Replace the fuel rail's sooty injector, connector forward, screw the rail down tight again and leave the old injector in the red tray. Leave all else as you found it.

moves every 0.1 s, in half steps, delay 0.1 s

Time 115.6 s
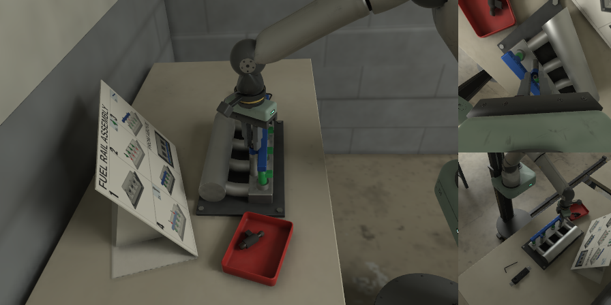C539 R503647441500600500412500548015e586553434

R500500500500384500500
R500500500500384500500e503508532
R498500501500384500500
R501500502500384500500
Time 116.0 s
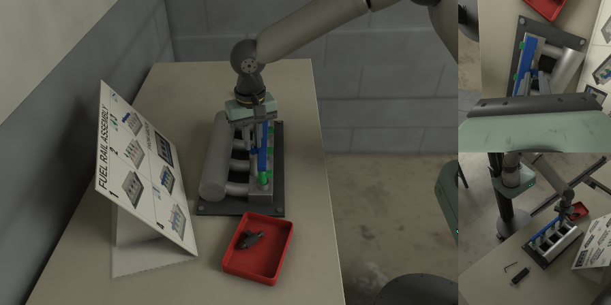C539 R503647441500600500408500462015e587554440

R500500500500386500500
R500500500500384500500e502512535
R500500500500384500500
R500500500500386500500
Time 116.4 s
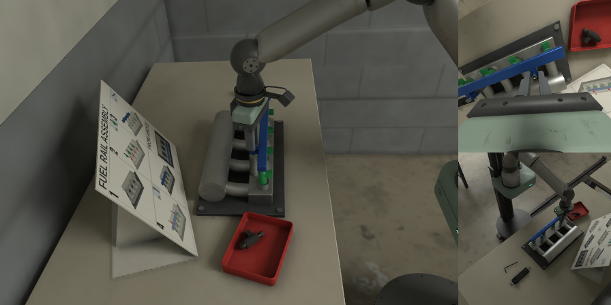C539 R503647441500600500472500404015e587556446

R499500498500386500500
R500502500500384500500e498516537
R500502500500384500500
R500500500500384500500
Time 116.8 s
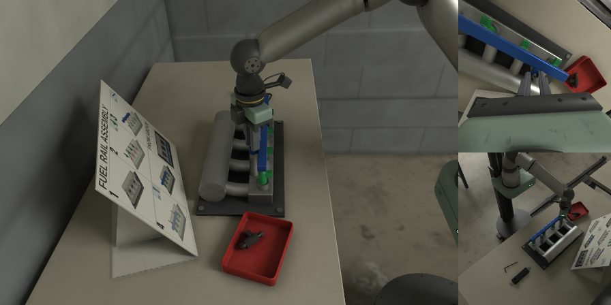C539 R503647441500600500557500418015e588559454

R500500500500384500500
R500500500500386500500e498526537
R500500500500386500500
R500500500500384500500
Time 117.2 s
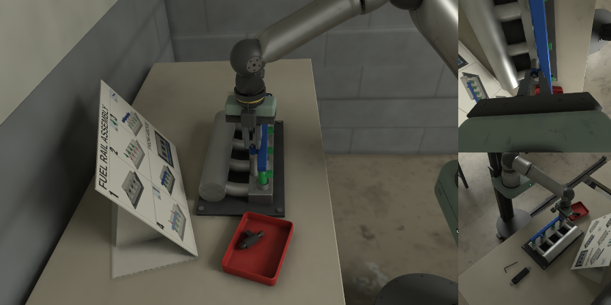C539 R503647441500600500600500492015e587563461

R500500500500384500500
R500500500500384500500e496530536
R500500500500386500500
R500502500500386500500
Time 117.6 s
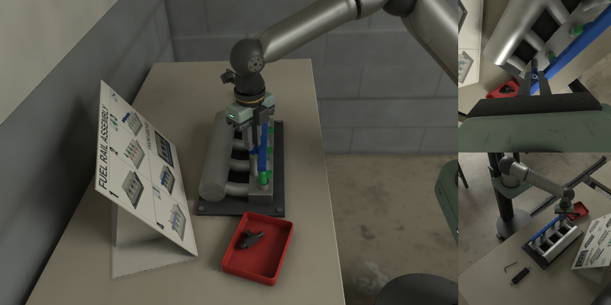C539 R503646441500600500569500573015e587569469

R500502500500392500484
R500500500500432500500e498522519
R500500500
hold
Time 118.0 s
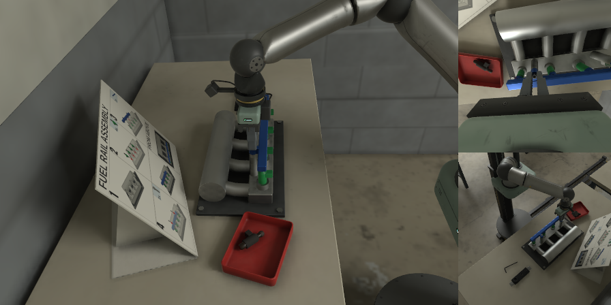C539 R503647441500600500513500599009e586575474

hold
hold
R500500500500550500500
R500498500500598500500
R500498500500614500500
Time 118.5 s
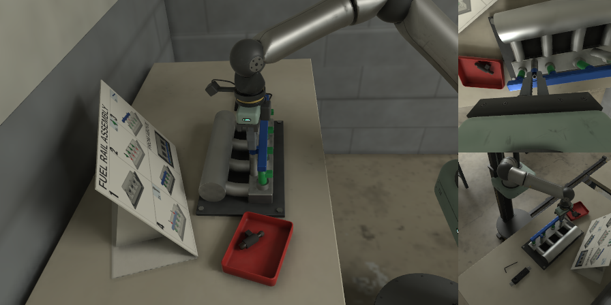C539 R503647441500600500528500596009e586574473

R500498500500614500500e504472473
R500498500500616500500
R500498500500616500500
R500500500502616499500
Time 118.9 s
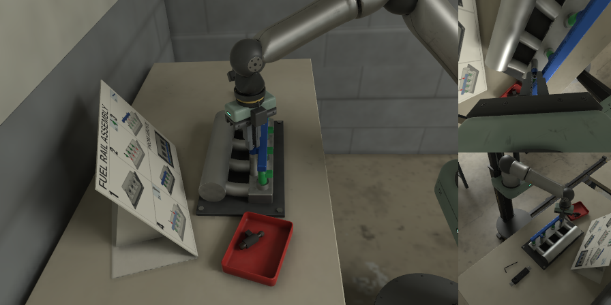C539 R503647441500600499592500539009e587567466

R500500500502616499500e502478468
R500500500500614500500
R502500499500614500500
R502500499500616500500
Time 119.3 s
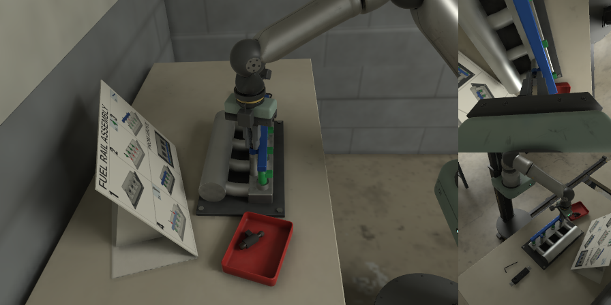C539 R503647441500600500588500453009e588562459

R502500499499616498500
R502500499499616498500e496488470
R502500499501614497500
R502500499499614498500
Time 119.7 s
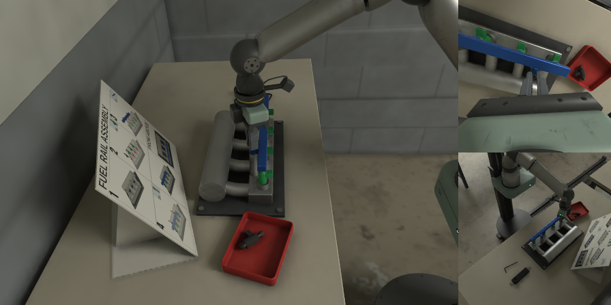C539 R503647441500600500508500400009e587557449

R502500499500616500500
R502500499502616499500e499490471
R502500499500616500500
R502500499499614498500
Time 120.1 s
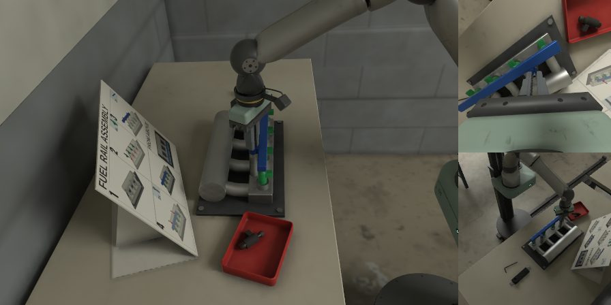C539 R503647441500600500427500432009e587555443

R502500499499614498500
R502500499500616500500
R502500499500616500500e496496475
R502500499499614498500
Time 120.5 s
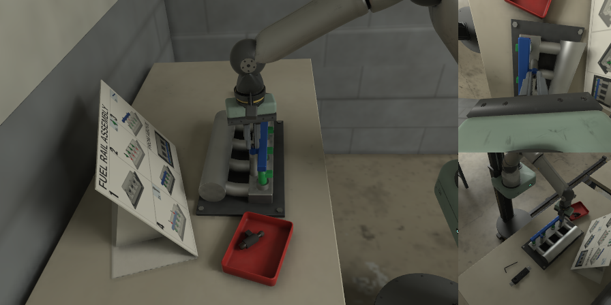C539 R503647441500600500400500502009e586554437

R502500499499606498510
R502500499502566499507
R500500500502522499500
R498500501
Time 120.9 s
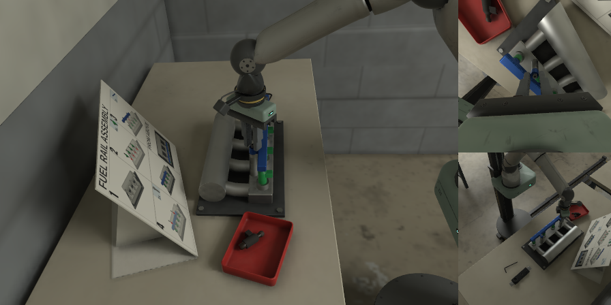C539 R503647441500600500428500569016e586553432

R500500500500492500500
R502500499500450500500
R500500500500406500500
R498500501500388500500e503506532
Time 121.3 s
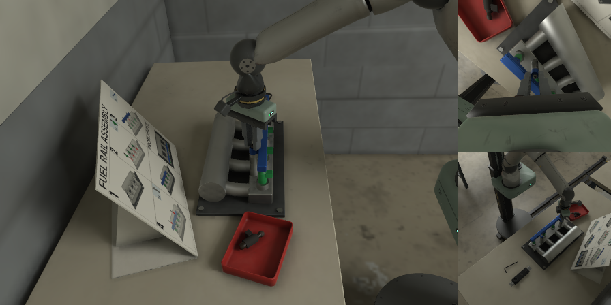C539 R503647441500600500417500556016e586553433

R500500500500384500500
R501500502500384500500
R500500500500384500500
R500500500500384500500e501508533
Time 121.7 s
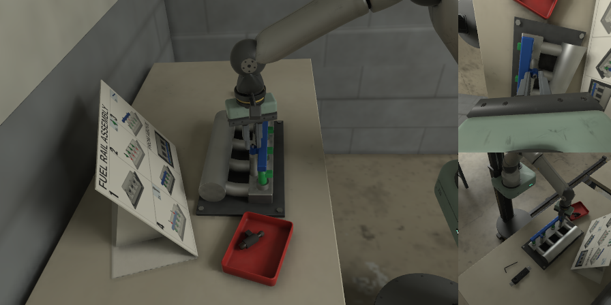C539 R503647441500600500404500473016e587554439

R500500500499386498500
R500500500500386500500
R499502498500384500500
R500502500500384500500e500514536
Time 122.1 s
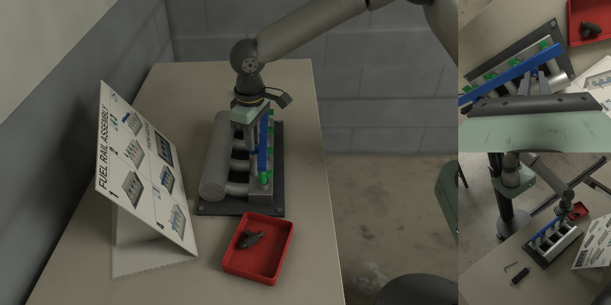C539 R503647441500600500461500408016e587556446

R498500501500384500500
R500500500500384500500
R499500498500386500500
R502500499500386500500e501522538
